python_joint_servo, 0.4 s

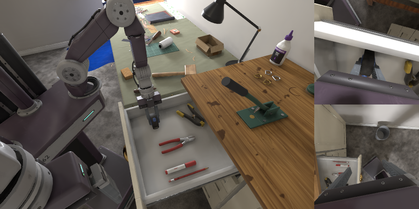R joints -5 29 58 0 93 34, 475 -146 371, 0 0 -100, -48 -88 0, 110. L joints 39 46 134 97 22 -1, 332 284 30, 27 -26 -93, 70 71 0, 32. Torso joints 644. Camera 627 -108 680, -38 56 -73, 88 47 -9
right.servo_j([-0.095, 0.501, 1.017, 0.003, 1.627, 0.591])
right.gripper.move(0.110)
left.servo_j([0.687, 0.807, 2.344, 1.700, 0.386, -0.025])
left.gripper.move(0.032)
torso.move(0.644)

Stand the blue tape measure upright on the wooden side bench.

left.servo_j([0.746, 0.631, 2.297, 1.306, 0.471, 0.463])
left.gripper.move(0.022)
